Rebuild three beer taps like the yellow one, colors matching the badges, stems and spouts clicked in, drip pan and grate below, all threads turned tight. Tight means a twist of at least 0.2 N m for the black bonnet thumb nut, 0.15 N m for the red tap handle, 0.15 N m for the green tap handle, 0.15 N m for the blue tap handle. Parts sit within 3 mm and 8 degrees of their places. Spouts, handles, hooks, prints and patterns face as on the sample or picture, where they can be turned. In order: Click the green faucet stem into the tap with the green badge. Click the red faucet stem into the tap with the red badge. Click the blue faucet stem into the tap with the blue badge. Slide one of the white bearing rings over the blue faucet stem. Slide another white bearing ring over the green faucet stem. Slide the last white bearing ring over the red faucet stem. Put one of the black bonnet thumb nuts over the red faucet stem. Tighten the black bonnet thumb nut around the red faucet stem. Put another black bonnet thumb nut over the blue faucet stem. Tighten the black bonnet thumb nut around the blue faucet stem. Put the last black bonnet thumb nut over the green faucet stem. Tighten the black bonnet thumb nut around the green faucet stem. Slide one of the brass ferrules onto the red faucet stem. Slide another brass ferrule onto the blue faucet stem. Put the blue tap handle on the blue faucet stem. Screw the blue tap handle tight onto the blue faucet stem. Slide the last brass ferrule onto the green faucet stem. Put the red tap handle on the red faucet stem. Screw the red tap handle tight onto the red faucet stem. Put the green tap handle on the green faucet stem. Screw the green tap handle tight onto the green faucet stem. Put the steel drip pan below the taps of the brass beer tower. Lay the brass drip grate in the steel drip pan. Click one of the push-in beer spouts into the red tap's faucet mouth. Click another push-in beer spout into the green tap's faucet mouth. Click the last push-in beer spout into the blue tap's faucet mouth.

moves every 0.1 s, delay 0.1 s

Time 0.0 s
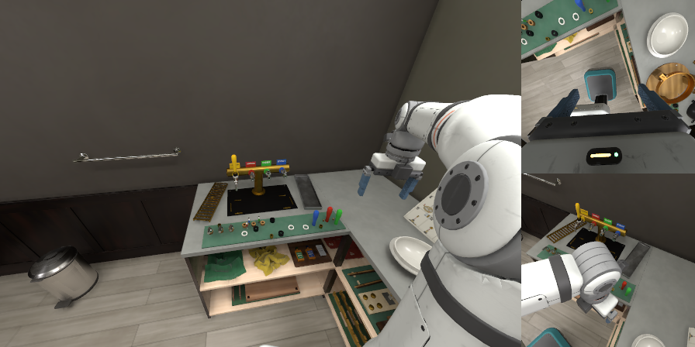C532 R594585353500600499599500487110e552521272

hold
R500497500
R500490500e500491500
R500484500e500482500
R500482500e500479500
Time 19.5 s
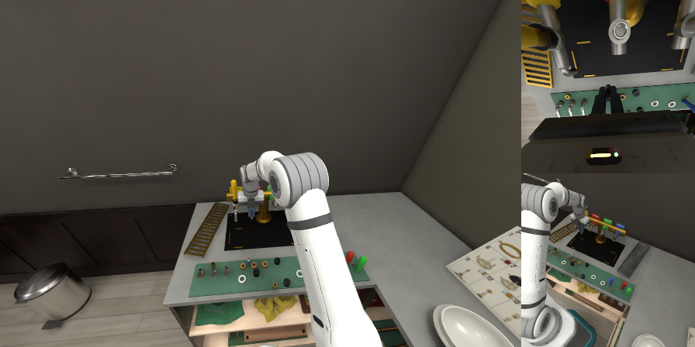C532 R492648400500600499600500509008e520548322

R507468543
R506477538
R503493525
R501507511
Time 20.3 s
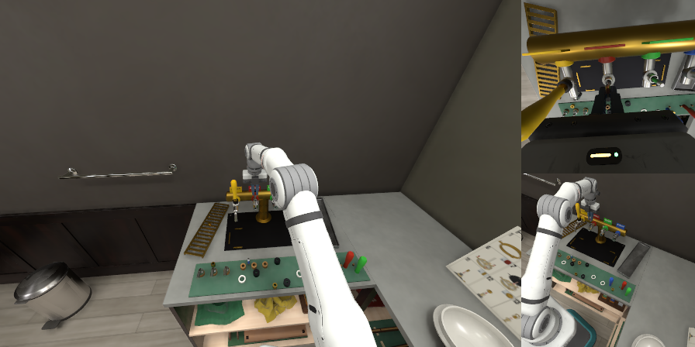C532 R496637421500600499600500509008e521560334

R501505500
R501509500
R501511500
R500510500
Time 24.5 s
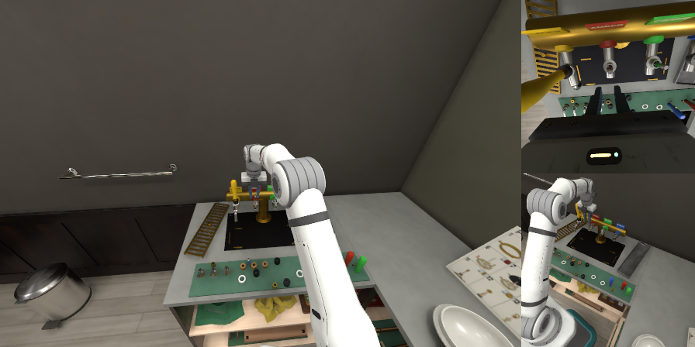C532 R494639408500600500600500509022e521550325

R493540450
R494540450
R494540450
R493540450
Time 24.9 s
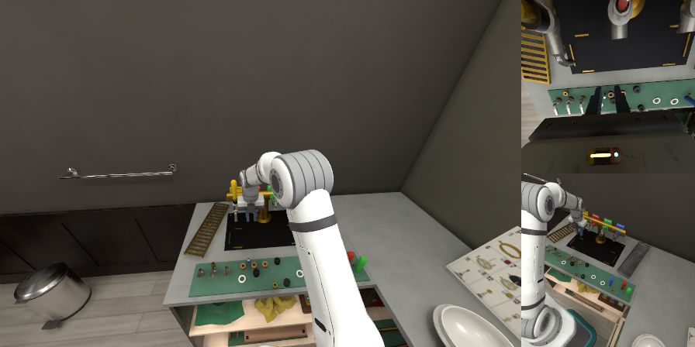C532 R492654389500600500600500509022e520544318

R493541452
R494540457
R496539465
R498531479
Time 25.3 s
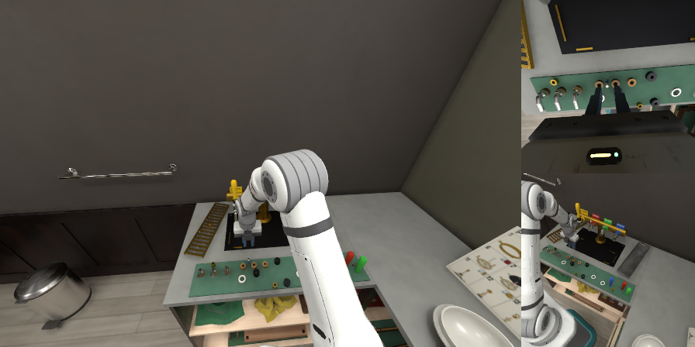C532 R489671370500600500600500509022e516543314

R499521492
R500510498
R500503500
R500500500
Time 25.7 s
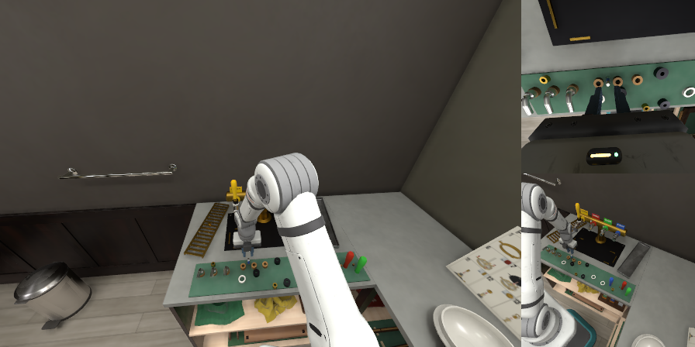C532 R489679366500600500600500509022e513546316

hold
R500501500
R500505500
R500510500
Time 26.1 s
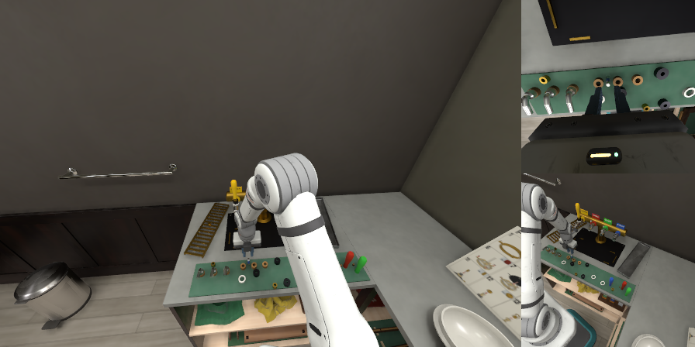C532 R489680366500600500600500509022e513546317

R500515500
R500519500
R500521499
R500521499
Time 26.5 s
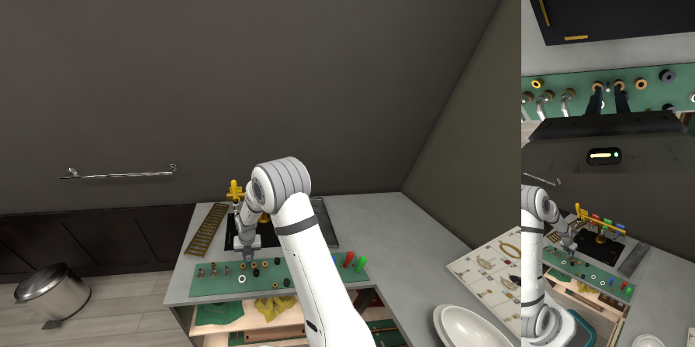C532 R489687366500600499600500509022e511550320

R500517500
R500512500
R500506500
hold
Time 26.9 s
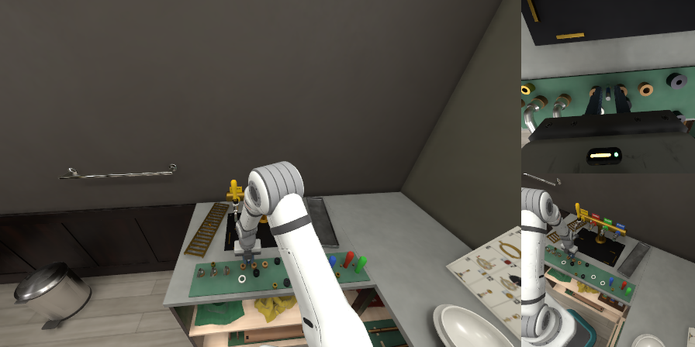C532 R489693366500600499600500509022e509554324

R500500500
R500500500500500500478
hold
hold
hold
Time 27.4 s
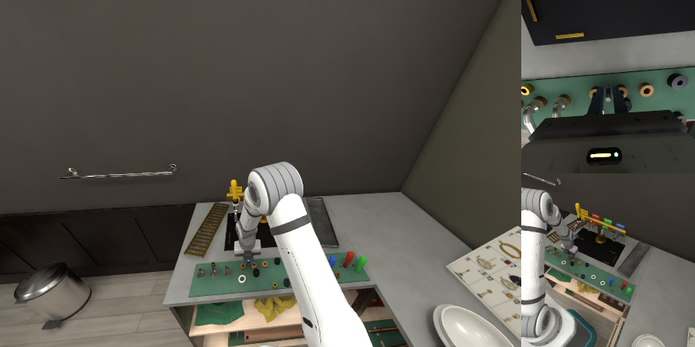C532 R489693366500600499600500509012e509555324

hold
hold
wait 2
R500493500
R501483501
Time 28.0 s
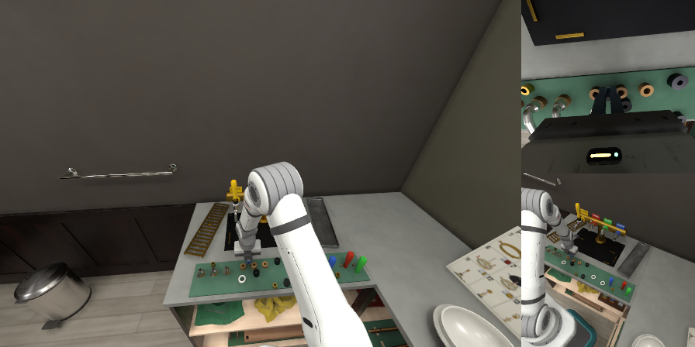C532 R489693366500600499600500509008e509555324

R506469505
R512460512
R523459523
R532464533
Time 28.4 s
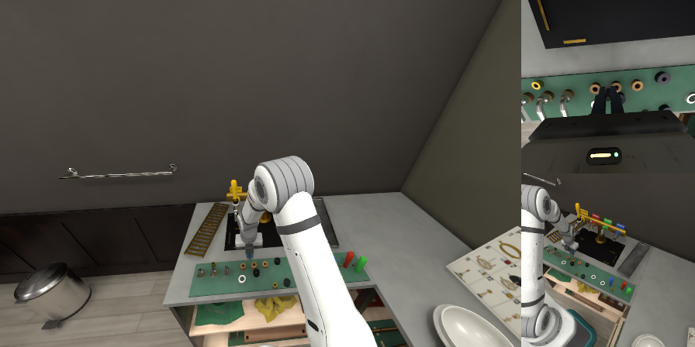C532 R491682368500600500600500509008e514548320

R537467538
R538467539
R538466539
R538467538
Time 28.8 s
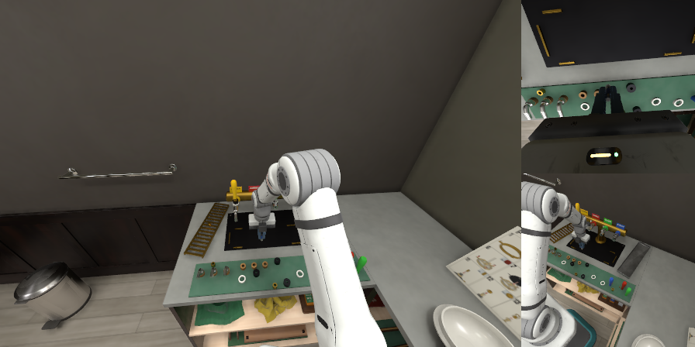C532 R506667383500600499600500509008e525544319

R537467538
R537467538
R537467538
R538467538
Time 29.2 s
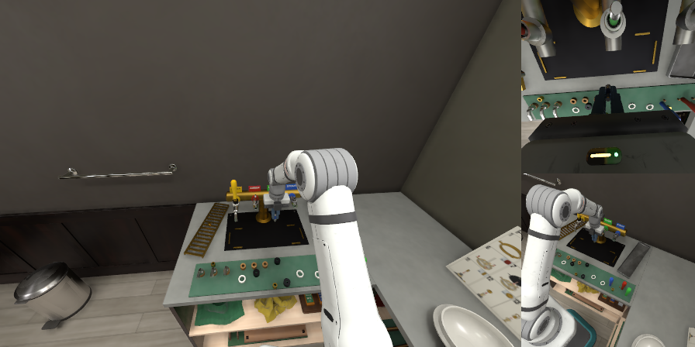C532 R522653400500600499600500509008e533545322

R538467538
R537468538
R535474536
R530482531
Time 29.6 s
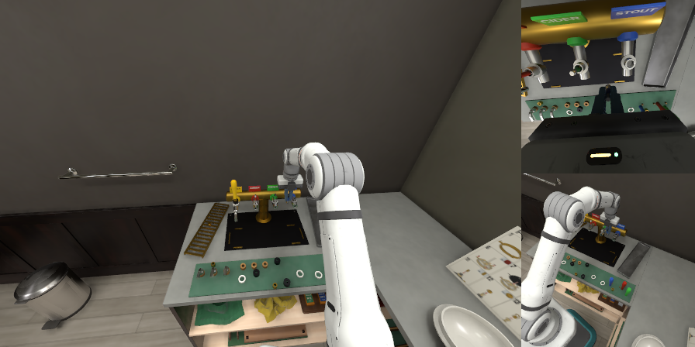C532 R540637418500600499600500509008e542553331

R519497520
R508508509
R502508502
R500503500
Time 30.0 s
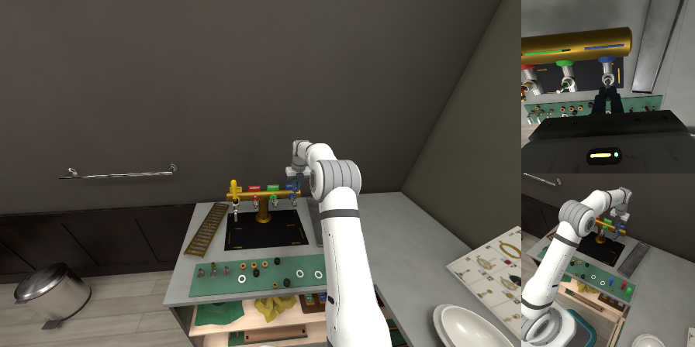C532 R547636425500600499600500509008e545558335

hold
hold
hold
R500505499
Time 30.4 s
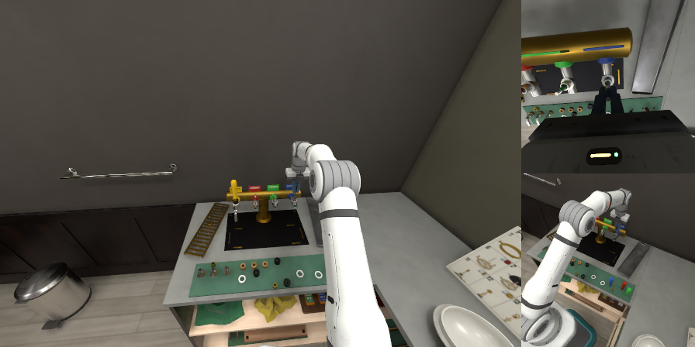C532 R547637425500600499600500509008e545558335

R500509499
R499511499
R499510500
R500511499
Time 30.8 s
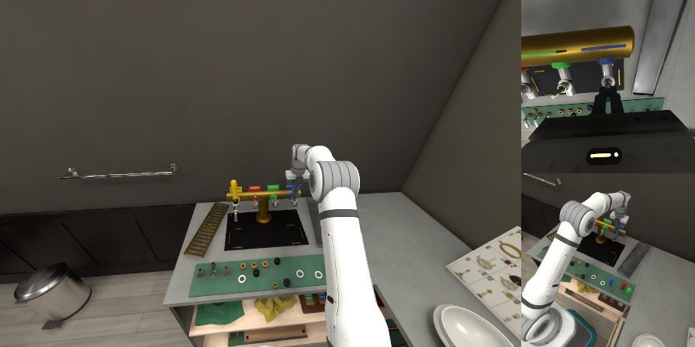C532 R547641425500600499600500509008e545558336

R500512500
R500511500
R500509500
R500508500
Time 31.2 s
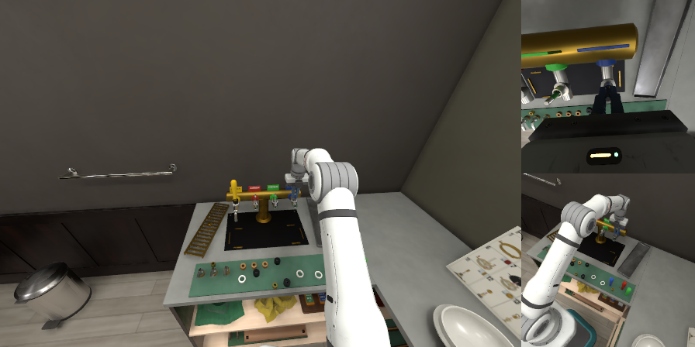C532 R547645425500600500600500509008e545560337

R500510500
R500511500
hold
hold
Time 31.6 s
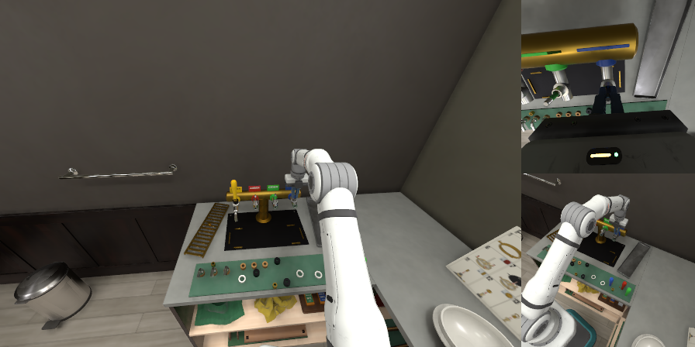C532 R547645426500600500600500509008e545560338

R500507499
R500504500
R500501499
R500498499
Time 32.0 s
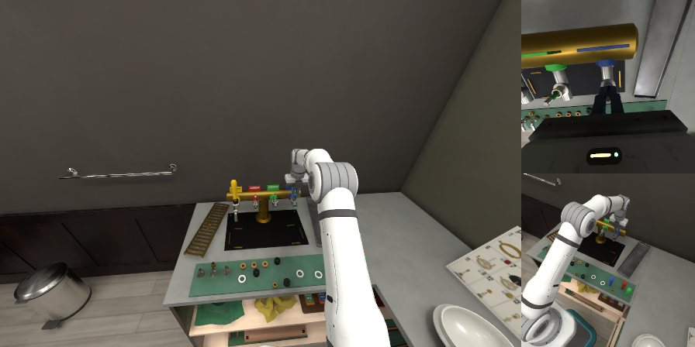C532 R547645426500600500600500509008e545560337

hold
hold
R500498499500500500511
hold
hold
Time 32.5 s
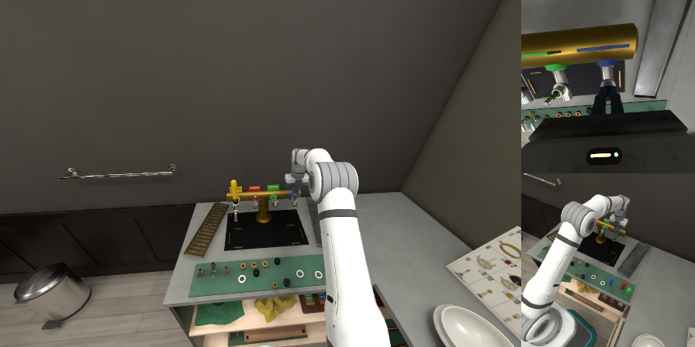C532 R547645425500600500600500509008e545560336

hold
hold
hold
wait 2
R500493500
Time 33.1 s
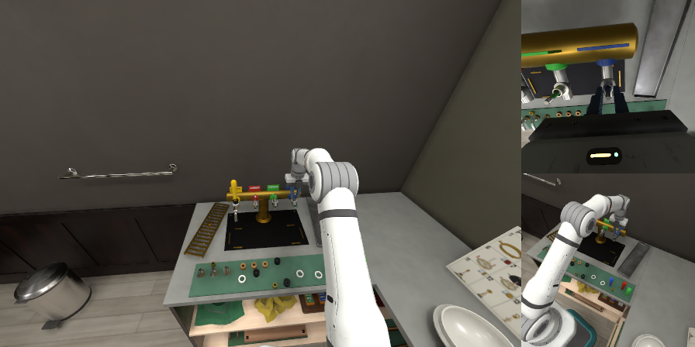C532 R547645425500600500600500509019e545559337

R500484499
R502472494500497500500
R504467486500493500526
R508488472500484500500
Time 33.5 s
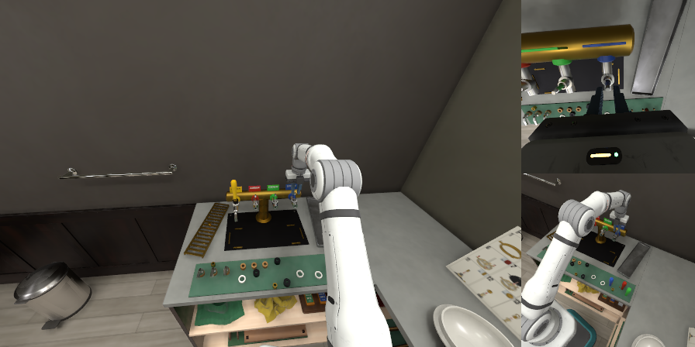C532 R547635422500600500599500514019e545555332

R511516459500477500500
R513533454499474500500
R513537454499474500500
R513539455500475500500
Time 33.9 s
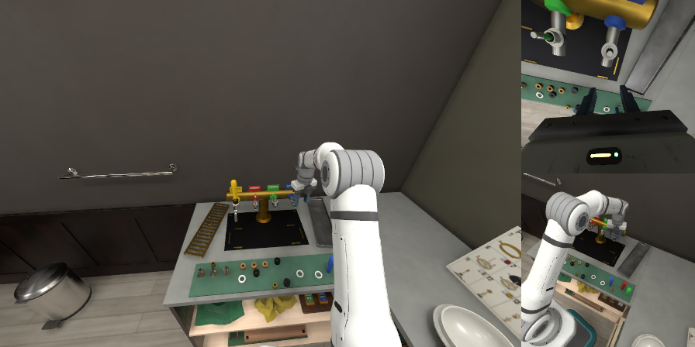C532 R552644407500600499590500544045e547546325

R513539455500475500500
R512538455500475500500
R512538456500475500500
R513539455500475500500
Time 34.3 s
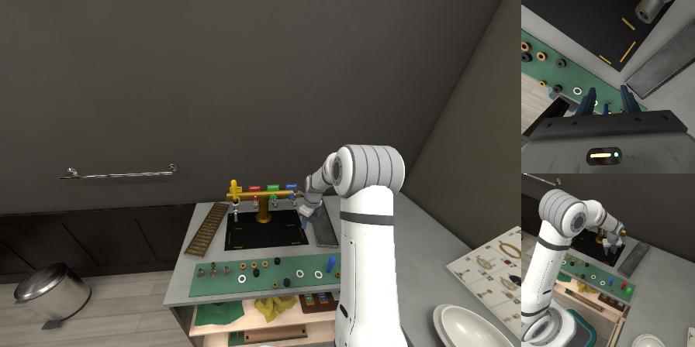C532 R557660388500600500568501573045e549541318

R513539455500475499500
R513538456500475499500
R512538456499475500500
R511535459499477500500
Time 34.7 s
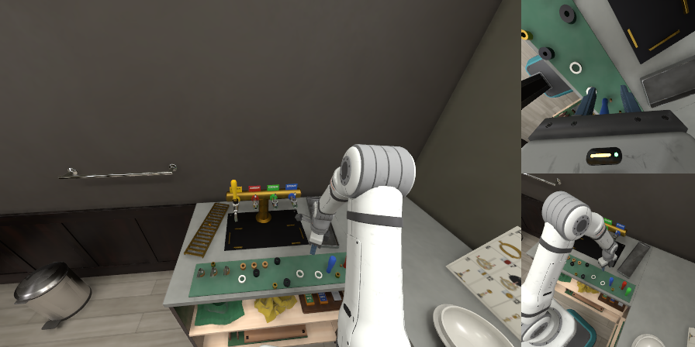C532 R563677369500600500536500593045e553541318

R510531464500480500500
R507522474500485500500
R504514484500491500500
R502506493500496500500
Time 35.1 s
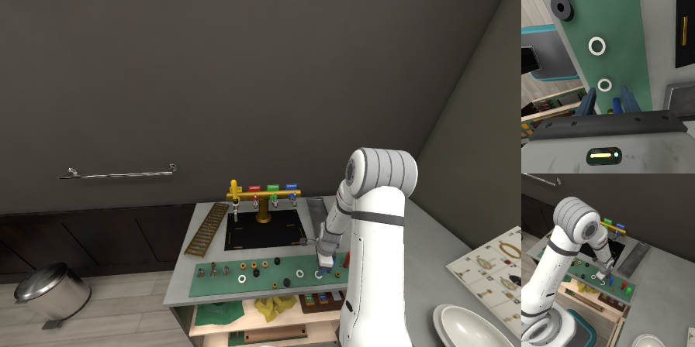C532 R566689355500600499511501599045e558544321

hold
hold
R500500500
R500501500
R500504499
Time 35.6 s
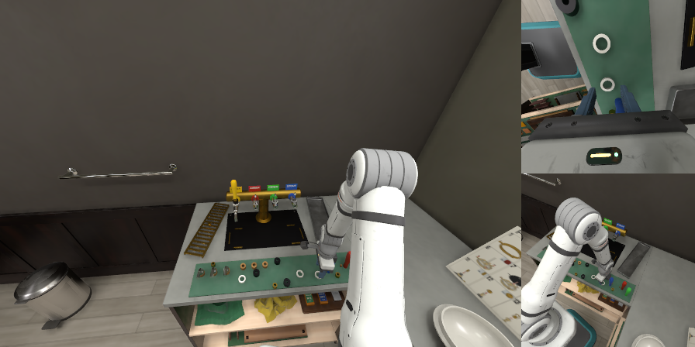C532 R566690354500600500509500600045e559545321

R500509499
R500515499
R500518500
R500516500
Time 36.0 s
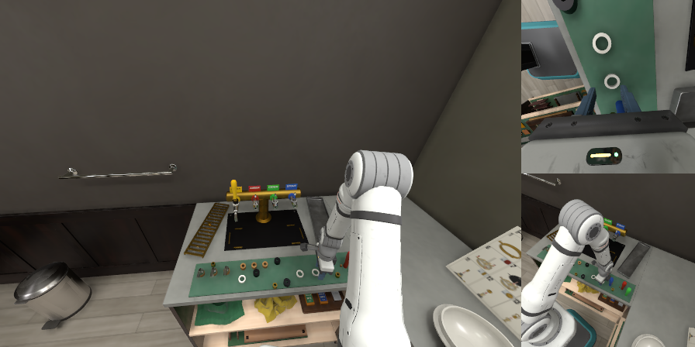C532 R566694354500600499509501600045e559547324

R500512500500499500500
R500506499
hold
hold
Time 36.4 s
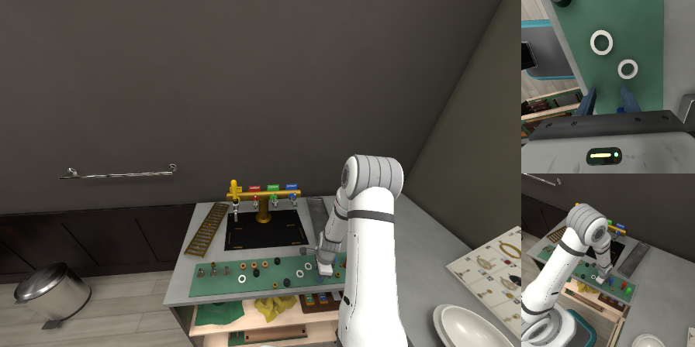C532 R566699353499600499508501600045e560551328

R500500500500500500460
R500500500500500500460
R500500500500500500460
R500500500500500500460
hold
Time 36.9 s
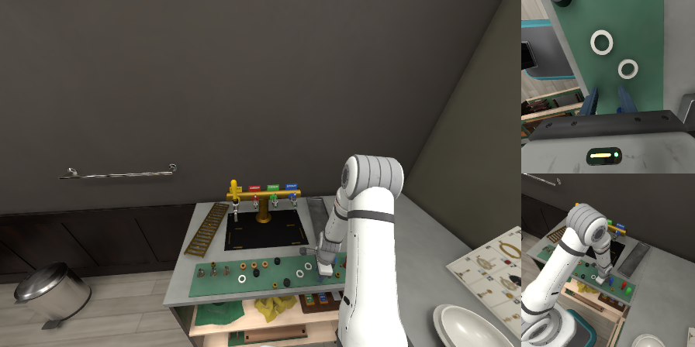C532 R566699354500600499508501600032e560551328

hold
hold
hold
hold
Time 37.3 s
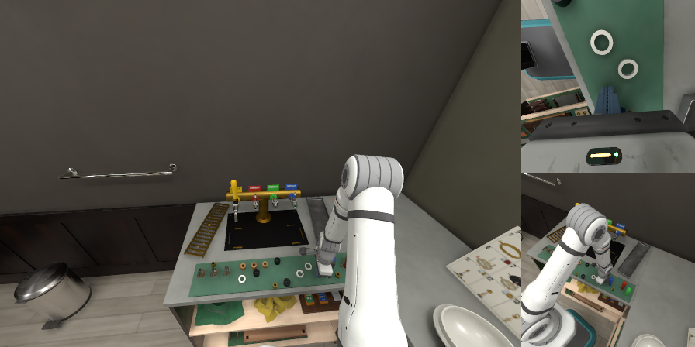C532 R566699354500600499508501600000e560551328

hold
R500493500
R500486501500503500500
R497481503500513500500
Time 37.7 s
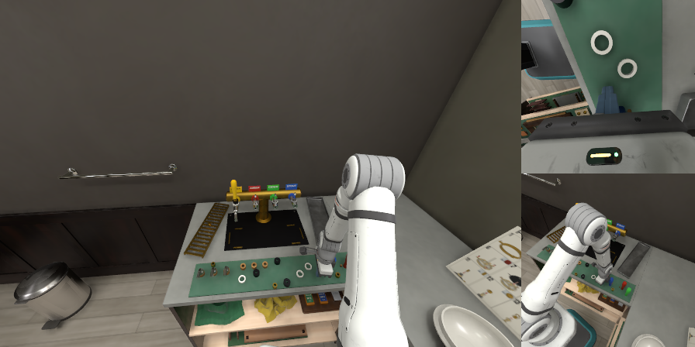C532 R566697354500600499509501600000e560550327

R494481505500524500540
R493486508500532500540
R492492509500536500540
R491497509499538500540
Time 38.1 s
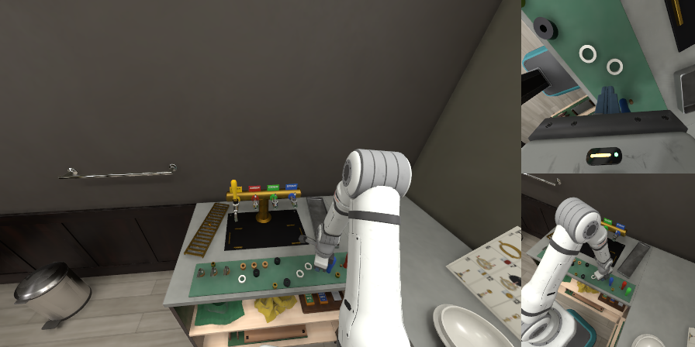C532 R564690356500600500544500590004e557546323

R491499509500539500536
R491500509500540500500
R491500509500539500500
R492500509500536500500
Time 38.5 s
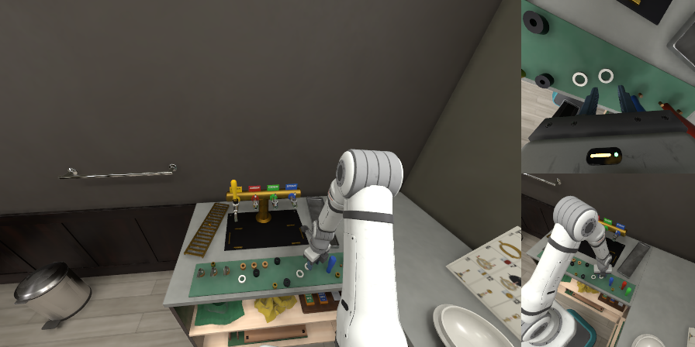C532 R560690360500600499586500551040e554546323

R493500507500532500500
R495500505500523500500
R497500504500514500500
hold
